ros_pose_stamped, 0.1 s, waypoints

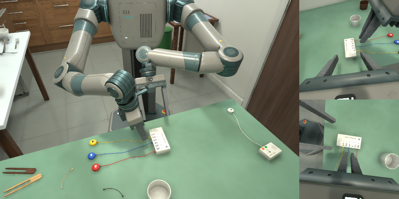R 671 12 838, -5 26 -96, 98 21 0, 13. L 574 64 849, 63 14 -76, 21 -98 0, 92. Camera 1178 11 1424, -78 4 -63, 5 100 0
right_pose: {position: {x: 0.6709, y: 0.0116, z: 0.8382}, orientation: {x: -0.623, y: -0.771, z: -0.084, w: 0.103}}
right_gripper: {position: 0.0131}
left_pose: {position: {x: 0.5739, y: 0.0645, z: 0.8491}, orientation: {x: -0.934, y: -0.101, z: -0.342, w: 0.038}}
left_gripper: {position: 0.0916}

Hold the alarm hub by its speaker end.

right_pose: {position: {x: 0.6662, y: 0.0169, z: 0.8282}, orientation: {x: -0.622, y: -0.771, z: -0.085, w: 0.108}}
left_pose: {position: {x: 0.5839, y: 0.0640, z: 0.8341}, orientation: {x: -0.934, y: -0.101, z: -0.342, w: 0.036}}
left_gripper: {position: 0.0856}
